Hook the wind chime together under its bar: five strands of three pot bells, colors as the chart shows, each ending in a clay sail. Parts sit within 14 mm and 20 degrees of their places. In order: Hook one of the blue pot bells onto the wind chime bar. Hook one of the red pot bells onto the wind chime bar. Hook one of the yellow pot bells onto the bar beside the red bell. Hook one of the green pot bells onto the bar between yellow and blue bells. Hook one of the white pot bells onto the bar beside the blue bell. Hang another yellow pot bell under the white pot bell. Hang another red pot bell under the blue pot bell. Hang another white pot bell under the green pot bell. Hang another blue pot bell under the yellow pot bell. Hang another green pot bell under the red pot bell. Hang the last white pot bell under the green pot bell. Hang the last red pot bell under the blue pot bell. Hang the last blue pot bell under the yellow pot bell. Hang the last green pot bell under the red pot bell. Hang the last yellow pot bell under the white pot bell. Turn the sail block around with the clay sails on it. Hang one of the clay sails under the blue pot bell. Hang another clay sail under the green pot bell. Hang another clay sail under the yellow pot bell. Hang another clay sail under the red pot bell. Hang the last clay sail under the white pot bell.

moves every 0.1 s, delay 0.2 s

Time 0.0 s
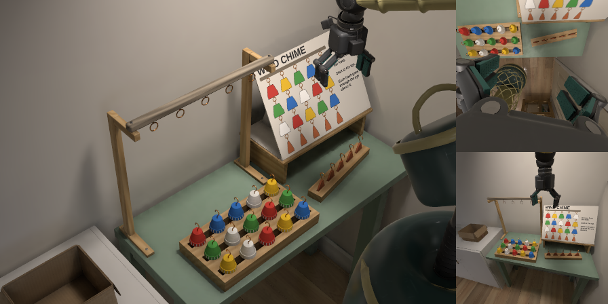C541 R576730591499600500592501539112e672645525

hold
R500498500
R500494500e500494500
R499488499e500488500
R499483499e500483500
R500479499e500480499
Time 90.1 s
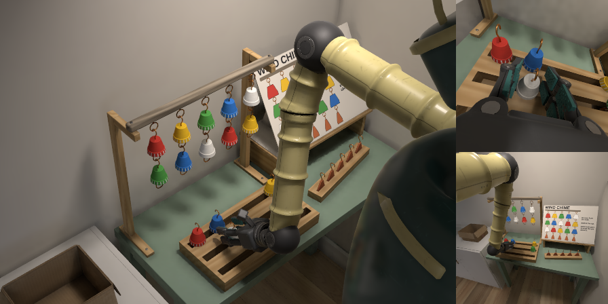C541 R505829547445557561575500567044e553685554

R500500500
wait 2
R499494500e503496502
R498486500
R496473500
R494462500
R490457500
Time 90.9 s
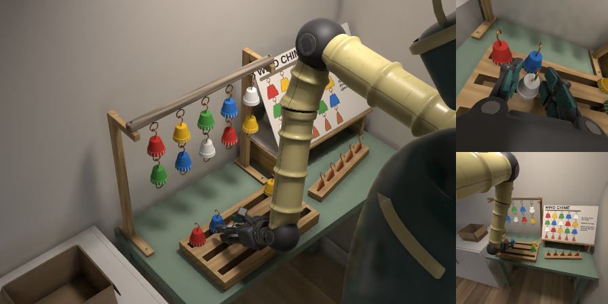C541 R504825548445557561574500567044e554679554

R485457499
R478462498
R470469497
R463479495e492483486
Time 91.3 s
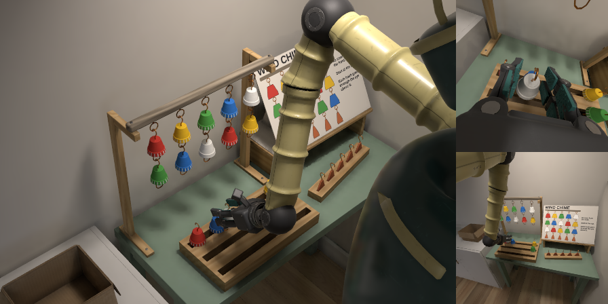C541 R499806547445557561575500567044e555661550

R457488494e487493485
R453495495e482500483
R452499496e481505483
R455500501e485507487
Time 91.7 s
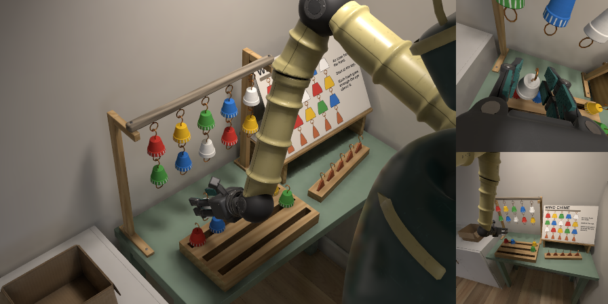C541 R482798546446557561575500567044e549657543

R461499507500500500500e489507491
R473499511
R486500510
R495500506
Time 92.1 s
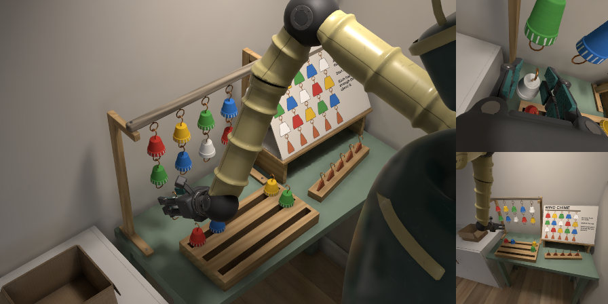C541 R463798547446558561575500566044e543660538

hold
hold
R496499505
R492499510
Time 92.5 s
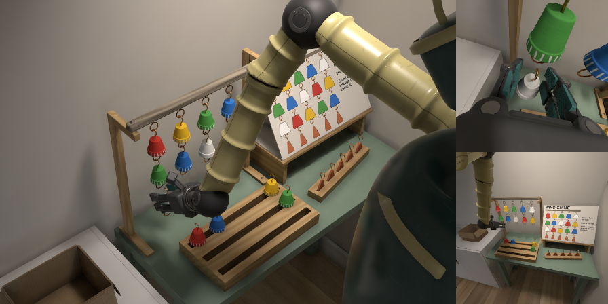C541 R460798549446557561575500567044e543660539

R492499510
R493500508
R494500506
R496502504
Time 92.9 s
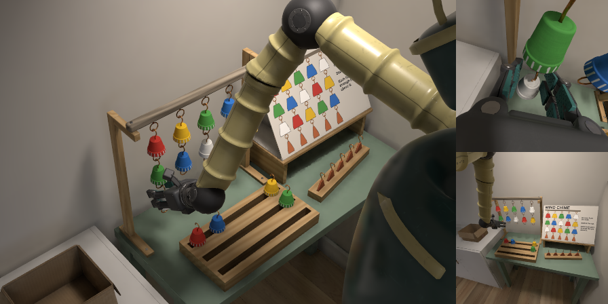C541 R457798553446558561575500566044e543661539

R499505502
R500507501
R500506500
R500504500500500500519
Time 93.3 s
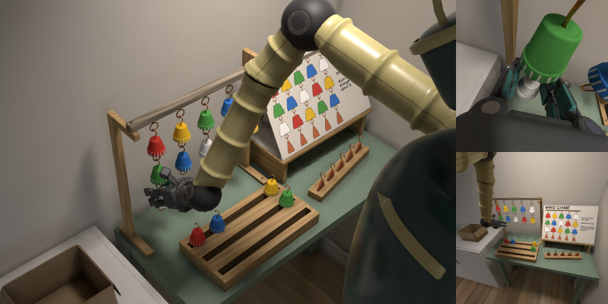C541 R456800555446558561575500567044e543663539

R500502500
hold
hold
hold
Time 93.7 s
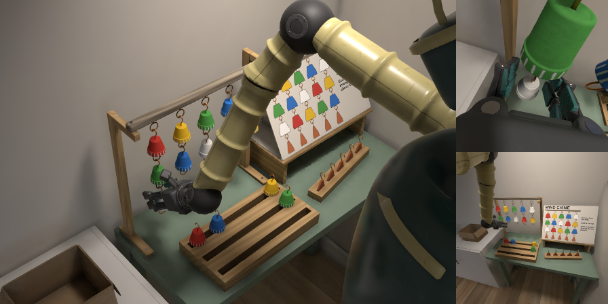C541 R456801555446557561575500567063e542664539

hold
R505500494
R511500487
R521500479
R531502472e503497502
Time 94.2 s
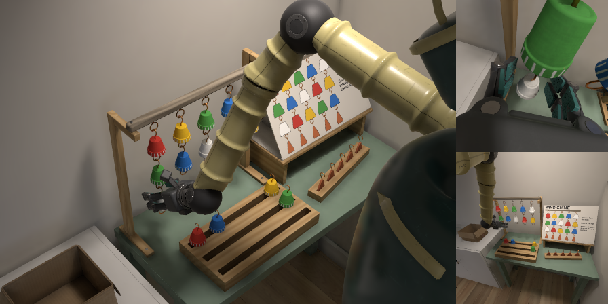C541 R457802553446558561575500567063e543664539

R539506473
R543510478
R544513483500499500500
R542514488
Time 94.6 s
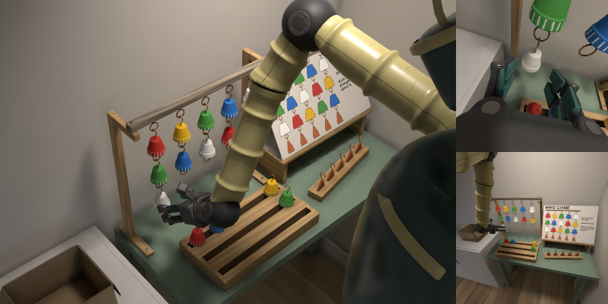C541 R472803542446558561575500567063e544663540

R531512494
R519508497
R508504499
hold
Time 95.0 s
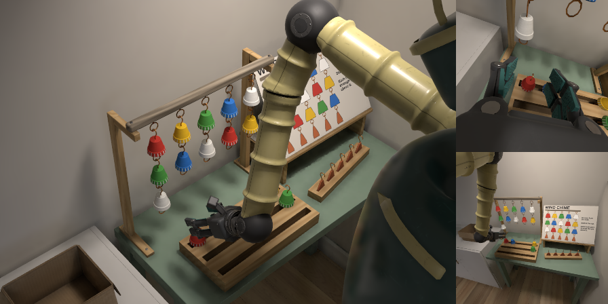C541 R488809537445558560574500567063e546667544

R500500500
hold
R500501501
R498505503
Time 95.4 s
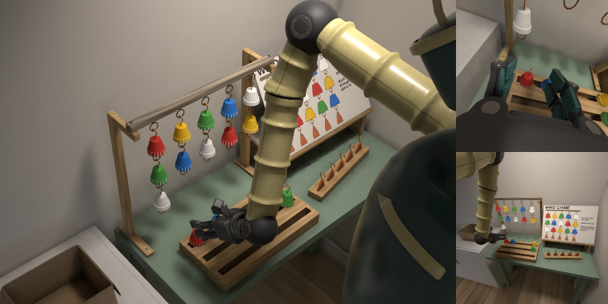C541 R489809537445558561574500567063e546667544

R495512505
R490523510
R486531515e497531505
R486532515
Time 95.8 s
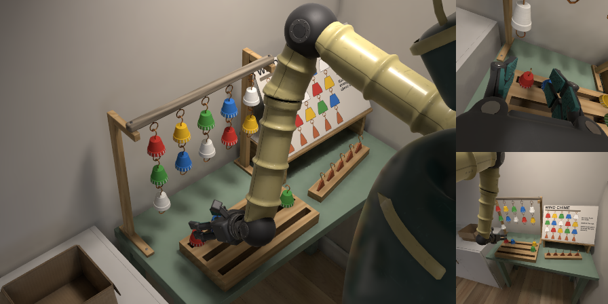C541 R486817541445557561574500567063e545672544

R488527513
R492519509
R495512505
R497507503
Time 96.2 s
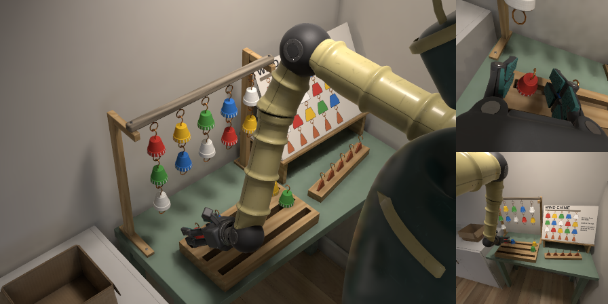C541 R481828546445557561574500567063e544684545

R498504502
R499501501
R500500500
R500500500500500500473
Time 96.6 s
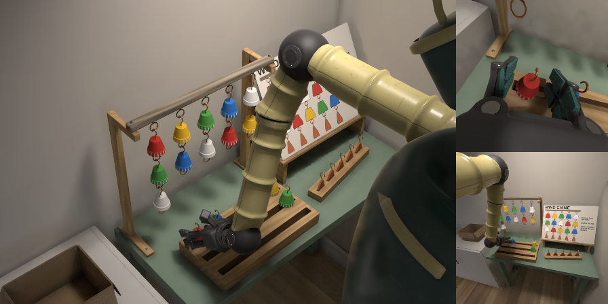C541 R480829547445558561574500567063e543686545

R500500500
hold
hold
hold
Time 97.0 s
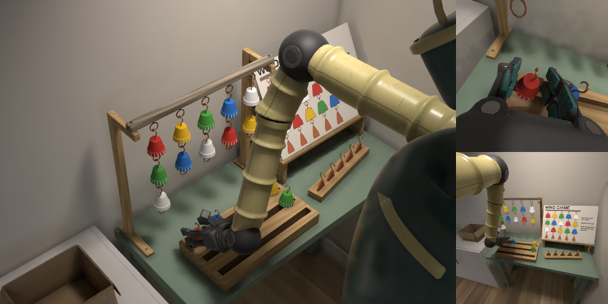C541 R480829547445558561574500567044e543686545

hold
R500493500
R500485501
R500472503
R500462506
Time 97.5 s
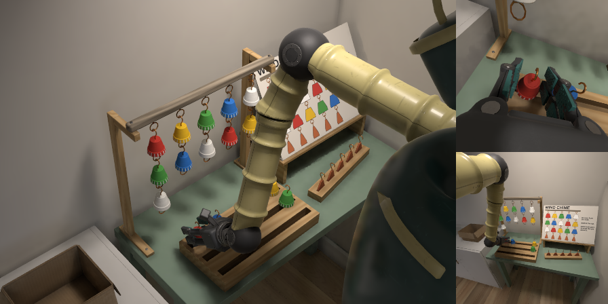C541 R480826547445558561574500567044e544683545

R500456514500501500500
R499456521e518460506
R495462527
R492469529
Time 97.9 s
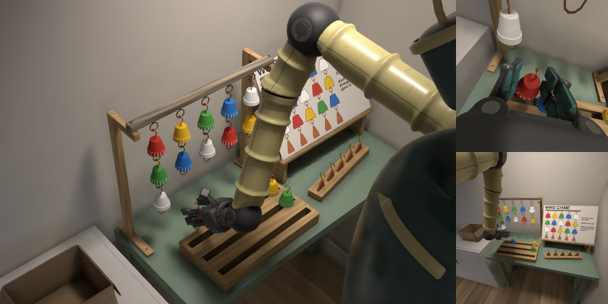C541 R480806554446557561575500567044e549666547

R490480522
R491489513
R495495506
hold
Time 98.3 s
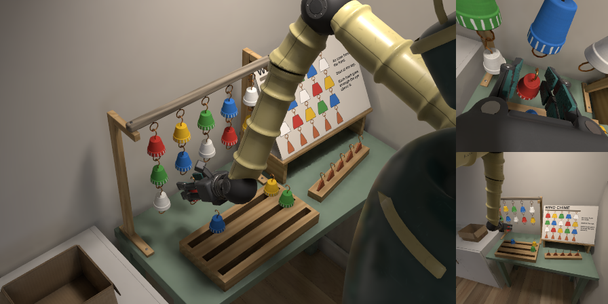C541 R477799562446558561575500567044e554657547

hold
hold
R495500504
R490500509
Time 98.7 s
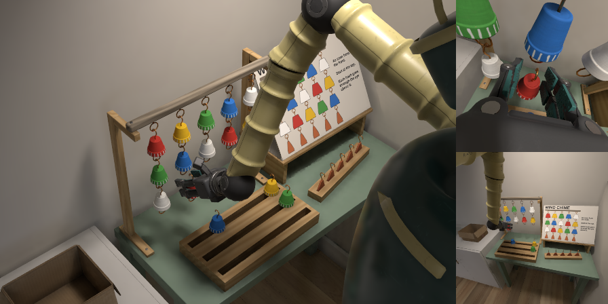C541 R476798563445557561575500567044e554657547

R490500510
R492500509
R495501506
R497502503
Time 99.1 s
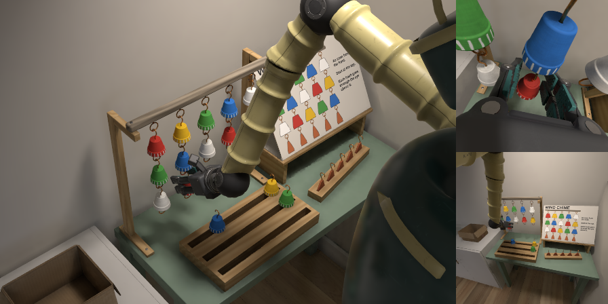C541 R472799567446558561575500567044e553658547

R498504502
R499506501
R500507500
R500505499500500500518
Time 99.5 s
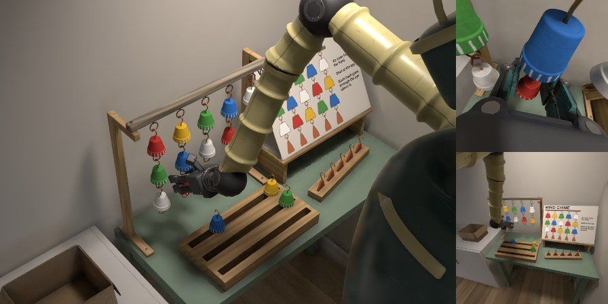C541 R471800568446557561575500567044e553660547

R500502499
hold
hold
R500500500
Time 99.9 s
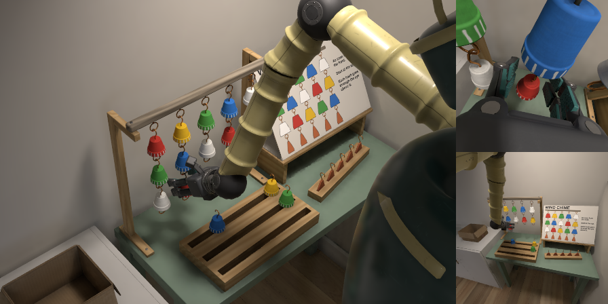C541 R471802568446557561575500567062e552661548

hold
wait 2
R505500495
R511500488
R520500479
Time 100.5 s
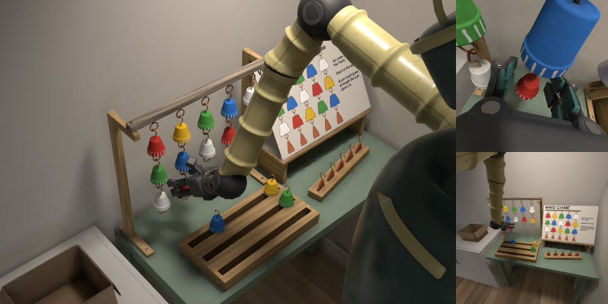C541 R473802567446557561575500567062e552661548

R529501472e504497502
R537506471e506503506
R541510476
R542514481
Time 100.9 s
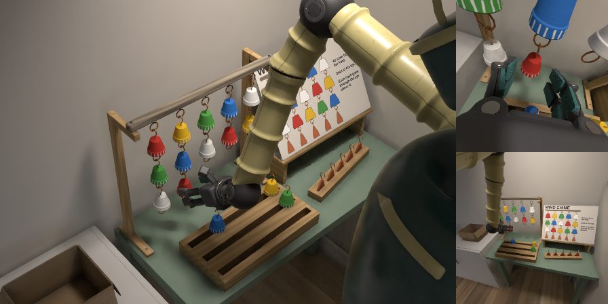C541 R487803555445557561575500567062e554660549

R539515486
R529512492
R518508496
R509505498500500500500
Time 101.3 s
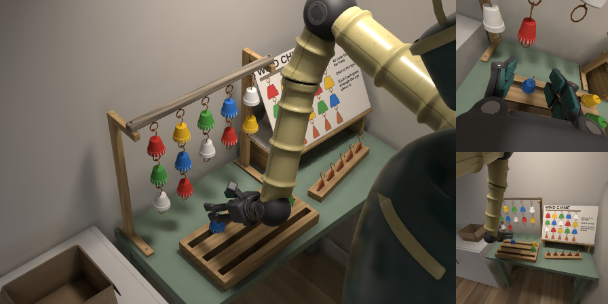C541 R500808550445557561574500567062e556665552

hold
hold
hold
R497505503
R494512506
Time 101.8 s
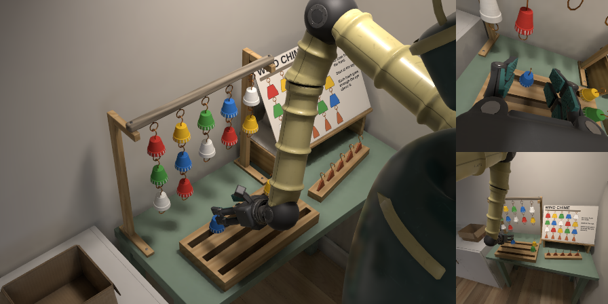C541 R503810549445557561574500567062e557666553

R489523511
R486531515500499500500
R486531515
R488526513e499525504
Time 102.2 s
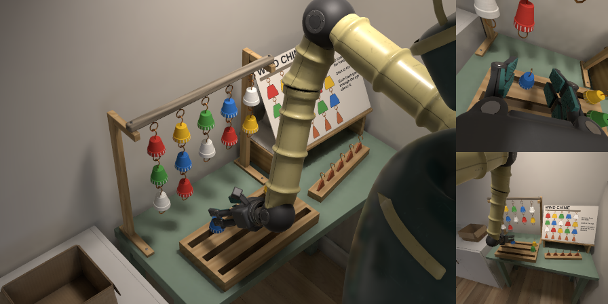C541 R499817553445557561574500567062e555675554

R492519509
R495512506
R497507503
R498504501
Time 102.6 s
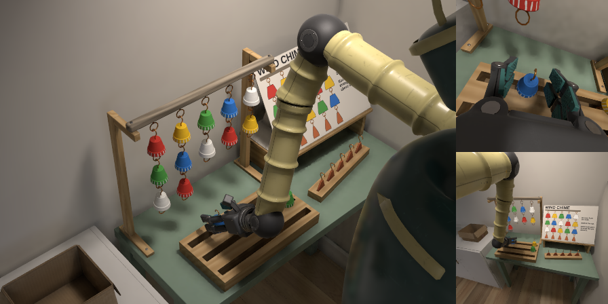C541 R494828559445557561574500567062e554683555

hold
R500500500
R500500500500500500473
R500500500
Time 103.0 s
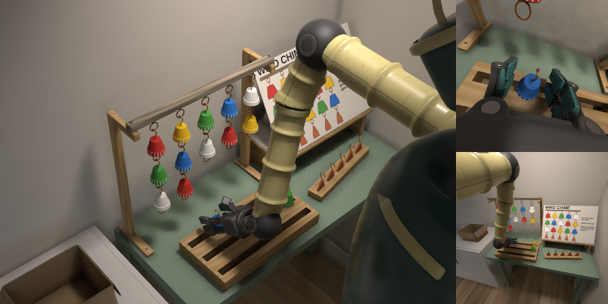C541 R494829559445557561574500567062e554684554

hold
hold
hold
hold
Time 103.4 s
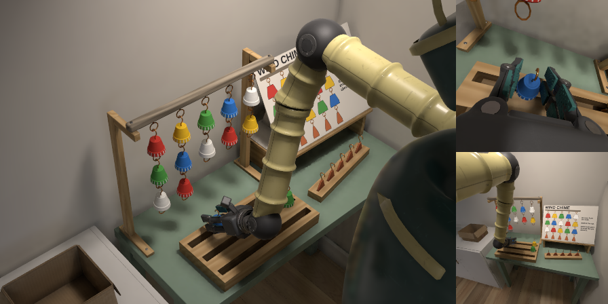C541 R494829559445557561574500567044e554684554

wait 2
R500493500
R501484501
R503472503
R505464507
R510464513
